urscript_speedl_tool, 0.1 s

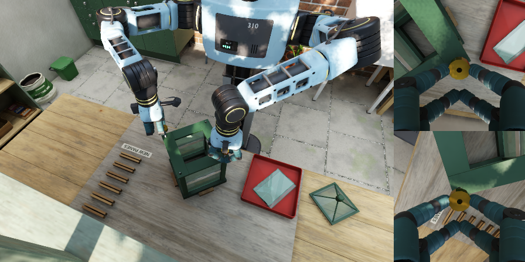R -158 557 427, 1 100 1, 13 1 -99, 19, tips 19 -17 130, 19 18 130, -19 6 126, -19 -6 126. L 57 566 325, 1 100 0, 99 -1 -17, 19, tips 18 18 130, 19 -18 131, -19 -6 127, -19 6 126. Camera 810, -4 80 59, 100 5 0

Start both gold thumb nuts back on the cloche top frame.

speedl(in_tool([0.003, -0.001, 0.006, 0.00, 0.00, 0.00]), a=5) # right
rq_move(244) # right
set_thumb([0.000, 0.000, 0.000]) # right
set_index([0.000, 0.000, 0.000]) # right
set_middle([0.000, 0.000, 0.000]) # right
set_ring([0.000, 0.000, 0.000]) # right
speedl(in_tool([0.000, 0.000, 0.000, 0.00, 0.00, 0.00]), a=5) # left
rq_move(244) # left
set_thumb([0.000, 0.000, 0.000]) # left
set_index([0.000, 0.000, 0.000]) # left
set_middle([0.000, 0.000, 0.000]) # left
set_ring([0.000, 0.000, 0.000]) # left
